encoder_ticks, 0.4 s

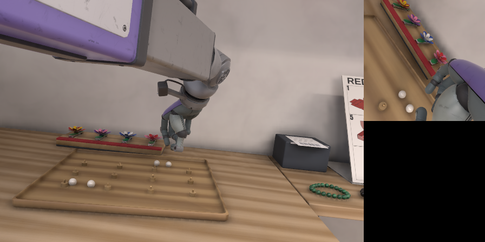R joints 12 85 194 31 -62 -57, 790 -59 48, 0 0 -100, 81 59 0, 10, tips 17 27 104, 17 68 105, 6 37 87, -8 31 78, -18 32 70. Torso joints 627. Base. Camera 147 -200 225, 97 18 -16, 20 -98 9
2182,3016,194,2398,1345,1400,10,17,27,104,17,68,105,6,37,87,-8,31,78,-18,32,70,627,0,0,2048

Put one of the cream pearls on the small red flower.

2182,3011,195,2397,1349,1399,9,17,28,104,17,68,105,6,37,87,-9,31,78,-18,33,71,627,0,0,2048
